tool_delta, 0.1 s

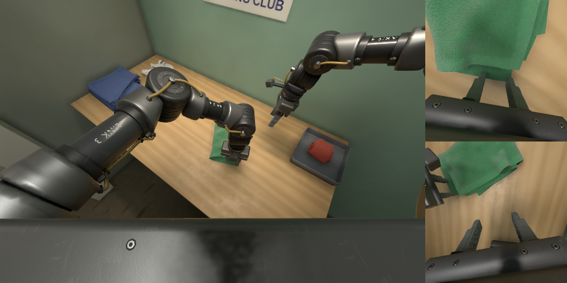R 256 501 439, -17 99 0, 34 6 94, 60. L 94 653 313, 0 100 0, 97 0 -26, 40. Base. Head 0 57. Camera 1533, 0 84 54, 100 0 0

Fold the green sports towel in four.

R500500500 L501500511 B500500500
